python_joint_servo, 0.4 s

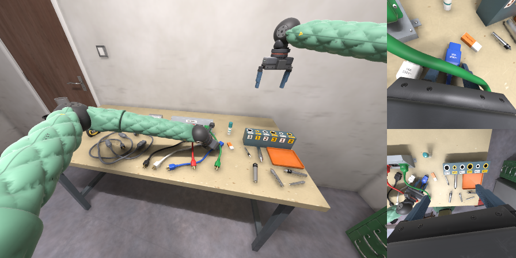R joints 123 51 -107 92 -70 99 -141, 800 -364 372, 0 0 -100, 0 -100 0, 110. L joints 92 27 -106 111 -130 43 -125, 755 -129 23, 45 -52 -73, -76 -66 0, 48. Torso joints 560. Camera 153 -2 539, 84 1 -55, 1 -100 0
right.servo_j([2.146, 0.896, -1.863, 1.601, -1.221, 1.722, -2.463])
right.gripper.move(0.110)
left.servo_j([1.600, 0.471, -1.854, 1.937, -2.268, 0.756, -2.188])
left.gripper.move(0.048)
torso.move(0.560)

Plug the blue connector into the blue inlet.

left.servo_j([1.592, 0.452, -1.853, 1.909, -2.270, 0.749, -2.193])
